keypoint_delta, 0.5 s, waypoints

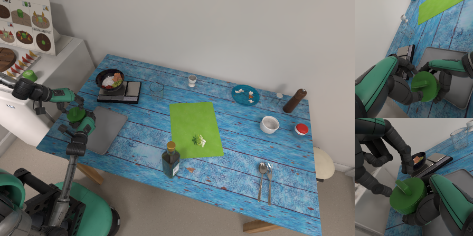R -464 831 538, -68 40 61, 66 -2 75, 63, tips 15 5 124, 21 82 125, 4 84 126, -13 85 121, -28 88 110. L -456 752 531, -7 100 5, -84 -3 -55, 43, tips 15 -18 125, 24 -75 125, 6 -76 125, -10 -40 66, -21 -39 60. Base. Camera 923, 3 84 55, 100 -3 0

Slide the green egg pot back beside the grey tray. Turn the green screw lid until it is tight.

R500500499510500513492501491t502537495i499477496m501487498r500495500l500501500 L500498508558504468436498515t500499500i500499500m500500500r500500500l500500500 B500500500
